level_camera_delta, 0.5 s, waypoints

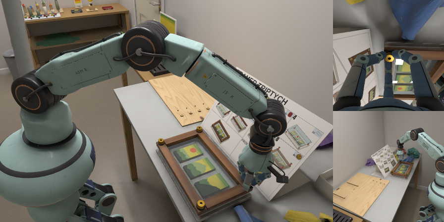R 252 603 451, 0 100 0, -100 0 7, 15, tips 0 -13 146, 15 8 147, -14 8 146. Base. Camera 1478, 0 59 81, 100 1 0

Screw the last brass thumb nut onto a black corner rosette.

R500500500500496500508t500495500i504502500m496502500 B500500500
